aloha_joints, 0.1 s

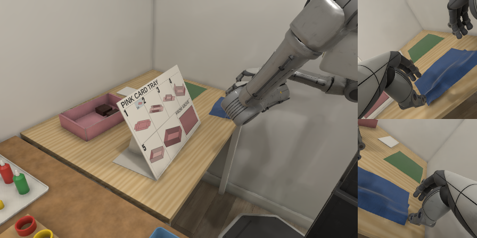R joints -7 24 -18 111 10 -49 14, 525 -289 91, 19 4 -98, 96 20 19, 41, tips 14 22 135, 25 79 136, 6 79 136, -12 80 131. L joints 29 3 -84 89 -19 -94 98, 459 -118 91, 19 2 -98, -97 -12 -19, 44, tips 14 -21 134, 25 -81 135, 6 -81 135, -12 -81 131. Torso joints 940. Base. Camera -43 835 630, 57 -62 -54, -70 -71 7
[0.508, 0.057, -1.475, 1.550, -0.335, -1.634, 1.717, 0.42, 0.014, -0.021, 0.134, 0.025, -0.081, 0.135, 0.006, -0.081, 0.135, -0.012, -0.081, 0.131, -0.125, 0.420, -0.310, 1.942, 0.179, -0.852, 0.244, 0.39, 0.014, 0.022, 0.135, 0.025, 0.079, 0.136, 0.006, 0.079, 0.136, -0.012, 0.080, 0.131, 0.940, 0.000, 0.000, 0.000]

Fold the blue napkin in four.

[0.509, 0.071, -1.429, 1.544, -0.248, -1.591, 1.684, 0.47, 0.013, -0.018, 0.134, 0.025, -0.084, 0.135, 0.006, -0.084, 0.135, -0.012, -0.084, 0.131, -0.077, 0.426, -0.330, 1.907, 0.210, -0.946, 0.243, 0.42, 0.014, 0.021, 0.135, 0.025, 0.081, 0.136, 0.006, 0.080, 0.136, -0.012, 0.082, 0.131, 0.941, 0.000, 0.000, 0.000]
